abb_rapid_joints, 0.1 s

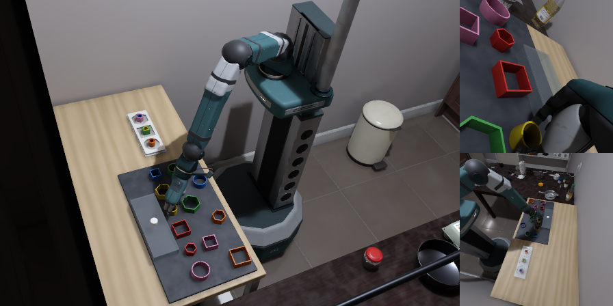R joints -29 60 91 -10 -11, 604 315 837, 8 -9 -99, 78 62 0, 20, tips 15 21 124, 15 68 126, 7 43 74. Torso joints 721. Base. Camera 1026 1269 2287, -37 -57 -73, -89 43 12
MoveAbsJ [-29.3,60.4,91.4,-9.6,-11.3], vmax, fine, tool0;
g_MoveTo 19.9;
Set_thumb [15.4,20.9,124.3];
Set_index [15.2,68.4,125.5];
Set_middle [6.5,43.3,73.8];
Set_torso [721.0];
Set_base [0.0,0.0,0.0];

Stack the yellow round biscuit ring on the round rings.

MoveAbsJ [-29.3,57.8,92.8,-8.4,-11.3], vmax, fine, tool0;
g_MoveTo 4.9;
Set_thumb [15.4,26.9,123.3];
Set_index [15.2,63.4,124.5];
Set_middle [6.5,43.3,71.1];
Set_base [0.1,0.0,0.0];
